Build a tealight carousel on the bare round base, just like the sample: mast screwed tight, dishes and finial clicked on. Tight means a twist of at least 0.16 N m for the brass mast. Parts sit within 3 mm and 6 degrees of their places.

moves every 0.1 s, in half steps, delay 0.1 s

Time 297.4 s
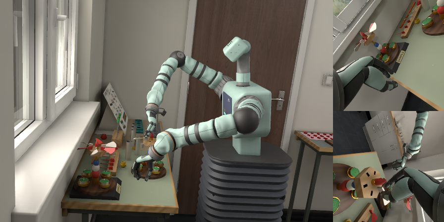C514 R487626640465592483525492403006t512526604i513553605m505537560e520541721 L489646564500600500593500463019t513476605i520445605m505445605e574572533

R475448561503514491500i500501500
R466448576502520488500m500500502
R466458580502520488500m500500501
R472470575502518489500
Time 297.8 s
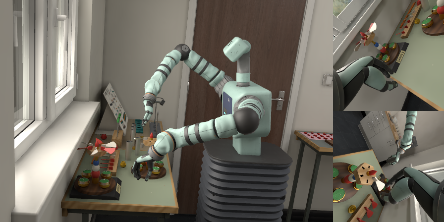C514 R482616652469594488514492401009t512523604i513555605m505536562e526531727 L489646564500600500593500463019t513476605i520445605m505445605e574572533

R481480558
R490488538502504498500
R497494521
hold
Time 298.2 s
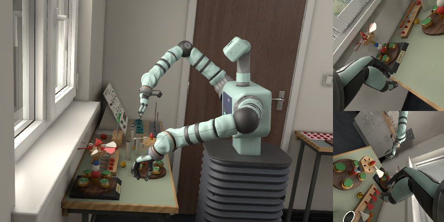C514 R477611665474596491505492400010t512523604i513555605m505536562e529528732 L489646564500600500593500463019t513476605i520445605m505445605e574572533

hold
hold
R500496500498500502500
R492492491495502505500e495506497
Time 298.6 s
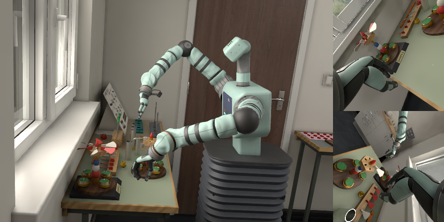C514 R477611666474596492505493400010t512523604i513555605m505536562e529528732 L489646564500600500593500463019t513476605i520445605m505445605e574572533

R478484477485508510500e490514500
R462472464479514518500e484526513
R443460461474522525500e478540526
R426452471472532527500e475550532
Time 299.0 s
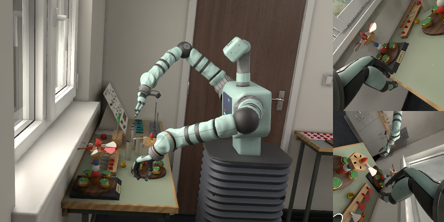C514 R471608660466593484500484401010t512523604i513555605m505536562e527530733 L489646564500600500593500463019t513476605i520445605m505445605e574572533

R418448495475542522500e476558538
R415454528484552515500e477566546
R423468561494556501500e480574552
R443484588502552486500e487574555
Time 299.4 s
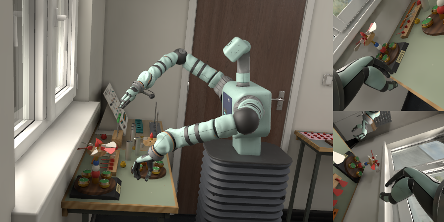C514 R455599657448584482479467408010t512523604i513555605m505536562e523541741 L489646564500600500593500463019t513476605i520445605m505445605e574572533

R470504604509540470500e493570554
R499514606512526460500e500568551
R526518599510508452500e503564546
R543510588506492452500e509552541
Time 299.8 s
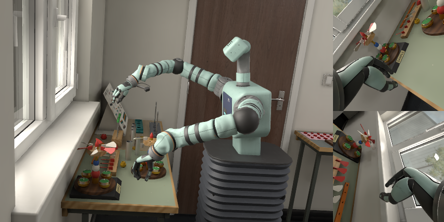C514 R445599680463593504442480421010t512523604i513555605m505536562e521557754 L489646564500600500593500463019t513476605i520445605m505445605e574572533

R551500577502480459500e515546540
R551492565497474468500e511540531
R543488552494474477500e510530523
R534488537495478485500e508520515
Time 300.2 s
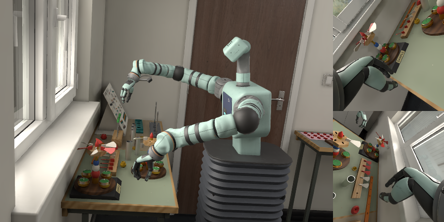C514 R455600696490599504448498415010t512523604i513555605m505536562e525567763 L489646564500600500593500463019t513476605i520445605m505445605e574572533

R522492523496486490500e503514508
hold
hold
R502496500
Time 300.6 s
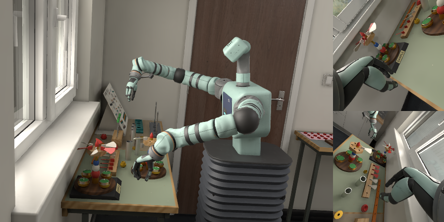C514 R461599703500600500460500408010t512523604i513555605m505536562e526570766 L489646564500600500593500463019t513476605i520445605m505445605e574572532

hold
hold
hold
B500499503
B500497513
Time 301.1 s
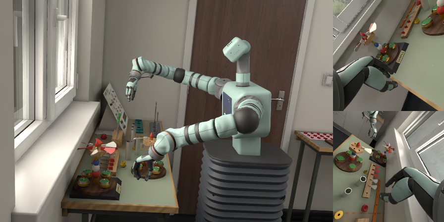C514 R461599703500600500460500408010t512523604i513555605m505536562e526570766 L489646564500600500593500463019t513476605i520445605m505445605e574572532

B501493528
B501490542
B501487554
B501484563
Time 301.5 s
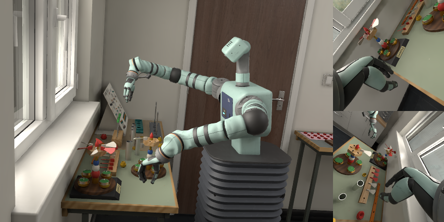C514 R458599693500600500467500405010t512523604i513555605m505536562e518570762 L497646557500600500596500470019t513476605i520445605m505445605e584572533

B502483567
B502484566
B502486561
B501488551
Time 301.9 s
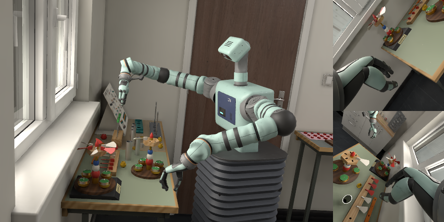C514 R454599670500600500487500401010t512523604i513555605m505536562e499569749 L520646544500600499600500490019t513476605i520445605m505445605e610572538

B501490538
B500494523
B500498509
hold
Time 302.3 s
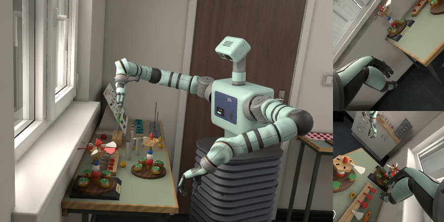C514 R454599655500600500499500400010t512523604i513555605m505536562e489569739 L534646539500600499600500502019t513476605i520445605m505445605e625572543

hold
hold
hold
hold
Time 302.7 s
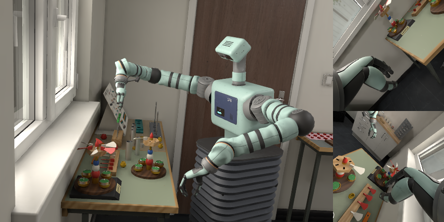C514 R454599655500600500499500400010t512523604i513555605m505536562e489570739 L535646538500600500600500503019t513476605i520445605m505445605e625572543

R500514502
R498532500
R496552499
R493572497498500500500
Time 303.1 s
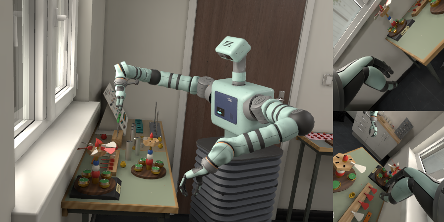C514 R453603654500600500499500400010t512523604i513555605m505536562e488572739 L535646539500600499600500503019t513476605i520445605m505445605e625572543

R493584497
R491592497498500500500
R491594495496500501500
R491594495
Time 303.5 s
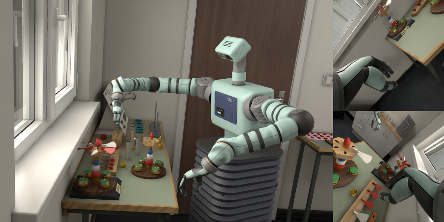C514 R451624653500600499499499400010t512523604i513555605m505536562e488582738 L535646538500600499600500503019t513476605i520445605m505445605e625572543

R491594495498502500500
R491592495496502501500e505550481
R493582497
R496570499
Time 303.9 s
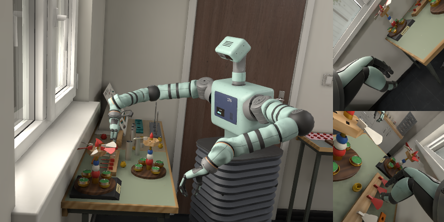C514 R449643652501600497499497400010t512523604i513555605m505536562e489594735 L535646538500600499600500503019t513476605i520445605m505445605e625572543

R498550500
R500532500
R500514502
hold
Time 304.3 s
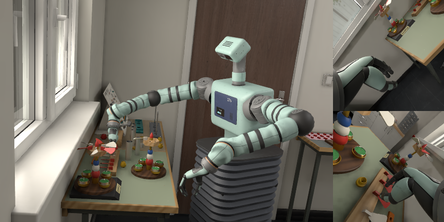C514 R448656651500600496499496400010t512523604i513555605m505536562e491601732 L535646538500600499600500503019t513476605i520445605m505445605e625572543

R502496502
hold
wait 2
R502506502
R502518500498500500500t500501500i500498500
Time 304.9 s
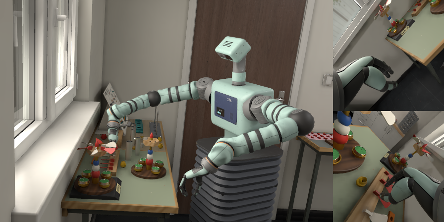C514 R448657651500600496499496400010t512523604i513555605m505536562e491601732 L535646538500600499600500503019t513476605i520445605m505445605e625572543

R502526500t500504500i500496500
R502528502i500496500
R502524502i500496500
R502518502t500503500i500495500
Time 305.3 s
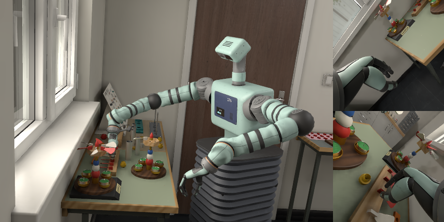C514 R448663651500600496499496400005t513527604i513551605m505536562e492605731 L535646538500600499600500503019t513476605i520445605m505445605e625572543

hold
Rt500503500i501495500
R500496502t500503501i501495500
R500498502i501495500
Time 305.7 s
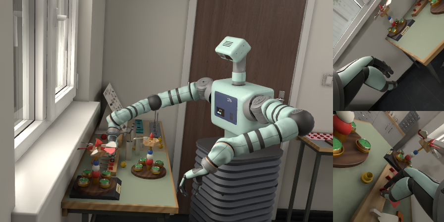C514 R448665651500600496499496400000t513529604i513547605m505536562e492606730 L535646538500600499600500503019t513476605i520445605m505445605e625572543

hold
Rt500504498i500495498
Rt501509496i501491496m500500498
R502496502t502512495i502489495m500500497
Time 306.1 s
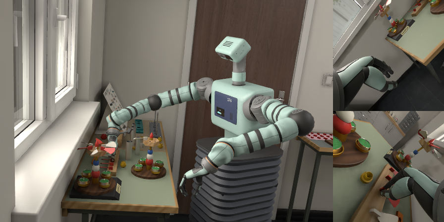C514 R448665651500600496499496400000t512530605i514544606m505536562e492606730 L535646538500600499600500503019t513476605i520445605m505445605e625572543

R502484502
R502470502t501512496i502489496m500500497
R502462502
R503456504500504500500m500500497
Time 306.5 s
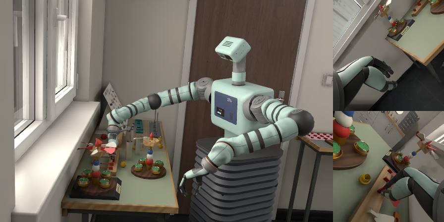C514 R448661650500600496498496400000t513531604i514544605m505537559e492605731 L535646538500600499600500503019t513476605i520445605m505445605e625572543

R511442504500510500500
R521426505500518500500e492450536
R531416505500526500500t502511496i502488495m500500498e493436542
R539410504500532498500
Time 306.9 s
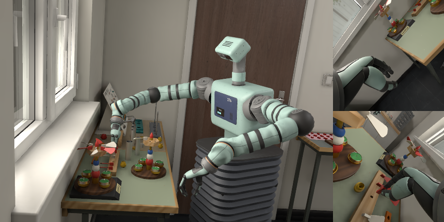C514 R451647651499600496488496401000t512531604i514544606m505537556e490597737 L535646538500600500600500503019t513476605i520445605m505445605e625572543

R543414503500536498500
R547420501500536498500m500501498
R552428496500536498500
R558436495500538498500
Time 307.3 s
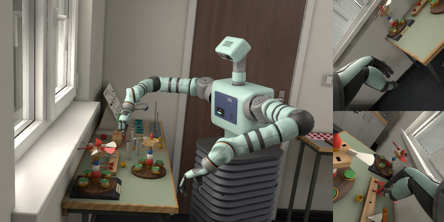C514 R461629651498600496462496408000t512531604i516543605m505537554e490582745 L535646539500600499600500503019t513476605i520445605m505445605e625572543

R571452490500536498500
R583466487500536498500t503511496
R585488488500532498500
R577506490500526500500
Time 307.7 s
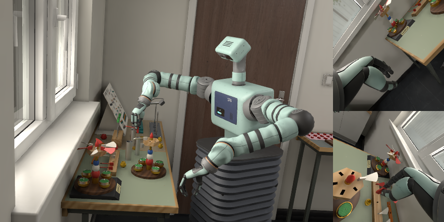C514 R477620649497600497438496422000t512531604i516543605m505538553e489574744 L535646539500600499600500503019t513476605i520445605m505445605e625572543

R556514493500518500500
R534514497498510498500
R516510501
Rt504511496m500500499
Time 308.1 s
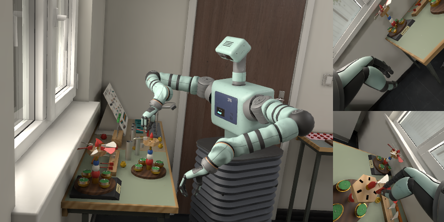C514 R488624647497600496429495429000t513531604i516543605m505538553e488574739 L535646538500600500600500503019t513476605i520445605m505445605e625572543

hold
R502496502
R502496502500502502500
R502500502498504514500
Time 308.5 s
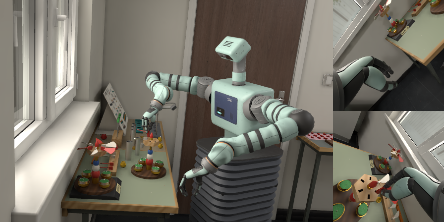C514 R488624647497600496429495429000t513531604i516543605m505538552e488574738 L535646539500600499600500503019t513476605i520445605m505445605e625572543

R504502499494506523500
R504504499493506517500
R502506502
R502506502
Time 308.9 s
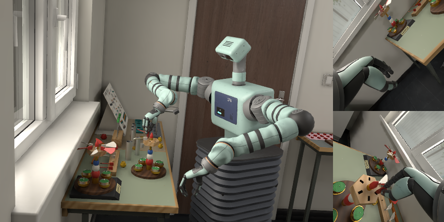C514 R488625647485599493428484433000t513531604i516543605m505538552e488576737 L535646538500600500600500503019t513476605i520445605m505445605e625572543

R500506502
R501506504
R503506504
R502506502
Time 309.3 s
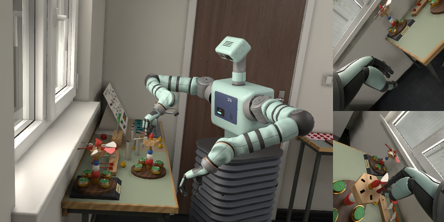C514 R488627647485599493428484433000t513531604i516543605m505538552e488578737 L535646538500600499600500503019t513476605i520445605m505445605e625572543

R500506502
R500506502
R502506502
Rt504512496
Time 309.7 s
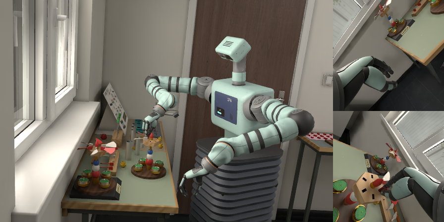C514 R488629647485599493428484433000t514531604i516543605m505538552e488579737 L535646538500600499600500503019t513476605i520445605m505445605e625572543

hold
hold
hold
hold
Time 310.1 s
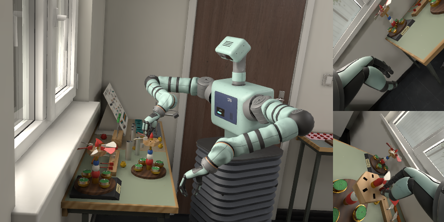C514 R488629647485599493428484433000t514531604i516543606m505538552e488580736 L535646538500600499600500503019t513476605i520445605m505445605e625572543

hold
hold
hold
hold
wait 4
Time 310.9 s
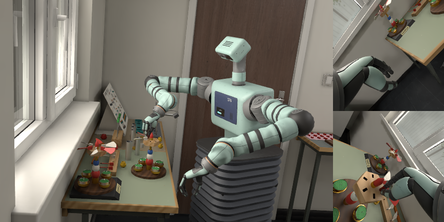C514 R488629647485599493428484433000t514531604i516544606m505538552e488580736 L535646538500600499600500503019t513476605i520445605m505445605e625572543

Rt504511496
Rt502505498i500495498
Rt499500500i500501500
Rt500499500
Rt500498500i500501500
Rt501498500i500502500
Rt501497500i500503500
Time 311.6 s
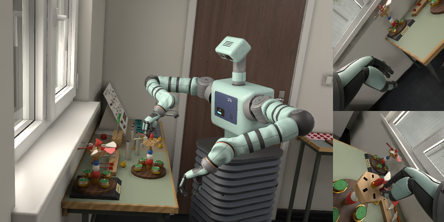C514 R488629647485599493428484433000t513529604i516546606m505538552e488580736 L535646538500600499600500503019t513476605i520445605m505445605e625572543

Rt500495500i499507500m500499504
Rt499497500i498506499m500498506
Rt499500500m500499507
Rt499501500i498502500m500500505
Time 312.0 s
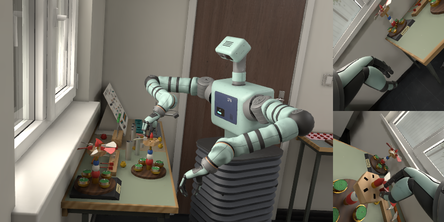C514 R488629647485599493428484433006t514525604i514552605m505536557e488580736 L535646538500600499600500503019t513476605i520445605m505445605e625572543

R501488504m500501503
R501472504t500498500i499502500m500500502
R492462511502496500500m500500502
R478458528504490501500
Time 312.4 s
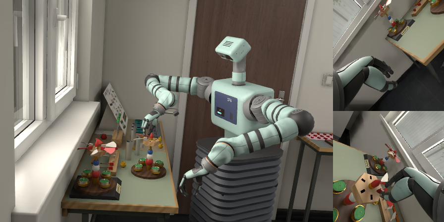C514 R488626647485599493428484432007t513525604i513554605m505536561e488578737 L535646538500600500600500503019t513476605i520445605m505445605e625572543

R456464542507482503500i500501500
R432476545509474505500t500499500
R419496537509468507500
R417516524509466509500
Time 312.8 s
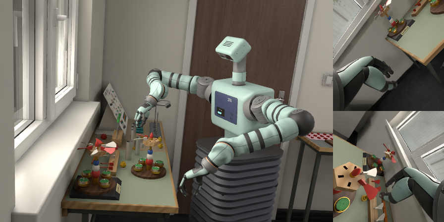C514 R476620655483598496440487421009t513524604i513555605m505536562e491572748 L535646539500600499600500503019t513476605i520445605m505445605e625572543

R424532506510466511500
R434544492510466511500
R442554481508466511500
R451560473508464511500
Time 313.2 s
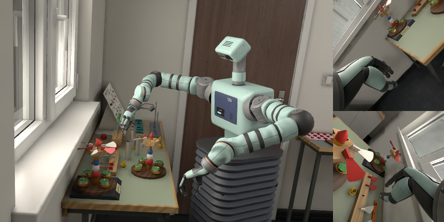C514 R460627656478597498461490409009t513524604i513555605m505536562e491575750 L535646539500600499600500503019t513476605i520445605m505445605e625572543

R458566466508464513500
R467574457506466513500
R480576453504470512500e489546435
R494572452504476510500
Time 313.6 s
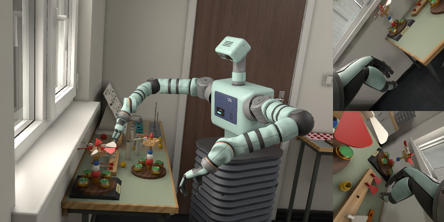C514 R449644647470595496490493401009t513524604i513555605m505536562e489584740 L535646539500600499600500503019t513476605i520445605m505445605e625572543

R504556461503484508500
R508540476501492504500
R508522489500496502500
hold
